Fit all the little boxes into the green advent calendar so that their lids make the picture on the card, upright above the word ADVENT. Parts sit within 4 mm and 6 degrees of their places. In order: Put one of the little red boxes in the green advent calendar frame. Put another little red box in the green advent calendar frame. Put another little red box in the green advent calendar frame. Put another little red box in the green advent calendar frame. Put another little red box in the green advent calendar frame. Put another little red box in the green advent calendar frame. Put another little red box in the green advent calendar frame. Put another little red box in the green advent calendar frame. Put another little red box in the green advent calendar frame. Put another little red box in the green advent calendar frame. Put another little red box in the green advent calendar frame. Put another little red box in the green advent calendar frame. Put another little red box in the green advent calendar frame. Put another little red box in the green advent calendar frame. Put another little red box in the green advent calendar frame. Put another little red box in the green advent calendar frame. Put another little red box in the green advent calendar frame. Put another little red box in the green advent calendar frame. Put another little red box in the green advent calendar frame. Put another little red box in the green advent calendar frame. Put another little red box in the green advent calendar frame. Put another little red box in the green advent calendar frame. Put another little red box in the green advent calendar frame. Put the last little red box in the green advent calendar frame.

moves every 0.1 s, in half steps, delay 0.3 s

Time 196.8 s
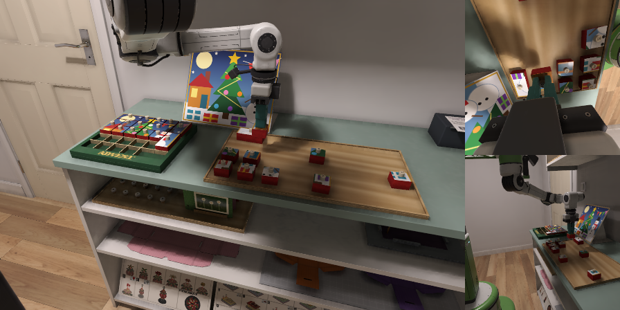C532 R517592440501600500474500403012e435535446

R395498514e406470431
R395500514e413476424
R395500512e418476419
R393500512e426472418
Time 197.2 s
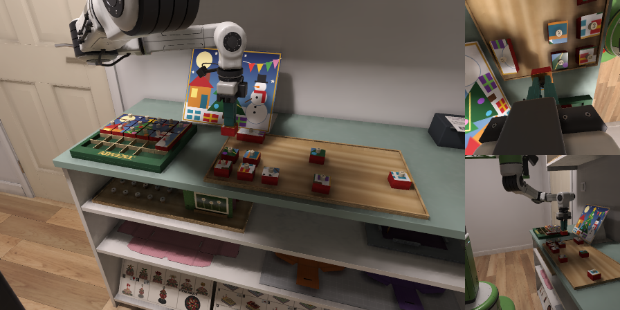C532 R495592443500600500474500404012e413531434

R395498514e436468419
R395498514e444472418
R393500512e452476417
R393500512e460478420
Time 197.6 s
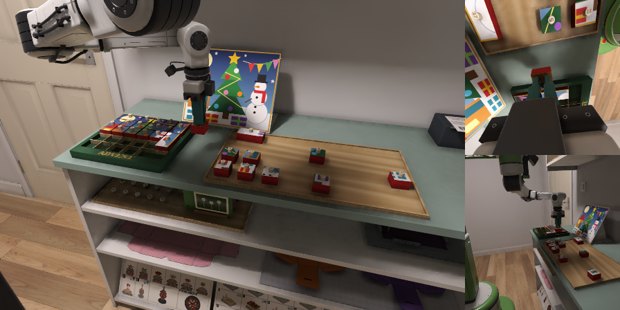C532 R472592446500600500473500404012e395526417

R393498514e467476427
R395498514
R395500512
R395500512
